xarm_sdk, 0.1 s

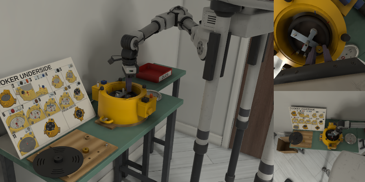R 533 208 886, 0 0 -100, 87 -48 0, 23. Base. Camera -462 1044 1447, 68 -61 -41, -65 -76 4
arm.set_servo_cartesian([533.2, 207.8, 885.9, 179.8, 0.2, 61.0])
arm.set_gripper_position(178)
base.move(0.0, 0.0, 0.0)

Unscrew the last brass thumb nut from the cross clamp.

arm.set_servo_cartesian([534.1, 208.2, 885.9, 180.0, 0.3, 92.3])
arm.set_gripper_position(2)
base.move(0.0, -0.1, 0.0)
